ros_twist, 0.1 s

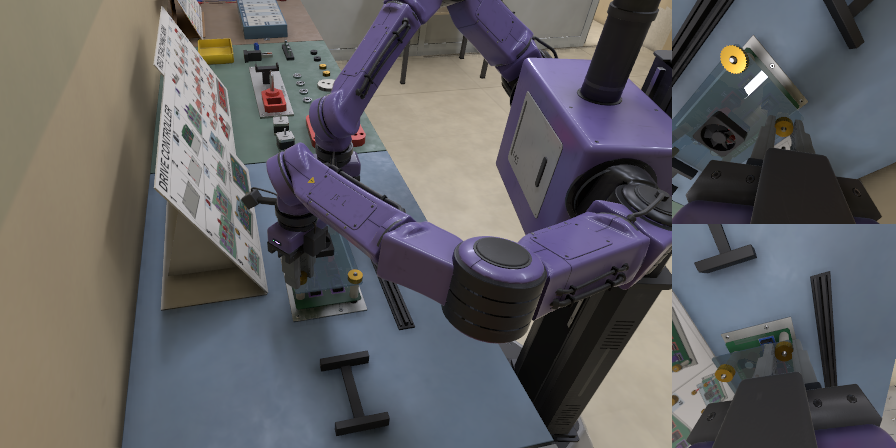R 482 -26 75, 0 0 -100, -98 -18 0, 25. L 536 159 75, 0 0 -100, 61 79 0, 25. Base. Camera 478 766 696, 0 -77 -64, -100 -2 3

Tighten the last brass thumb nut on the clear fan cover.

right_twist: {linear: {x: 0.000, y: 0.000, z: 0.000}, angular: {x: 0.01, y: -0.01, z: 1.98}}
right_gripper: {position: 0.035}
left_twist: {linear: {x: 0.000, y: 0.000, z: 0.000}, angular: {x: 0.00, y: 0.00, z: 2.01}}
left_gripper: {position: 0.035}
cmd_vel: {linear: {x: 0.000, y: 0.000}, angular: {z: 0.00}}
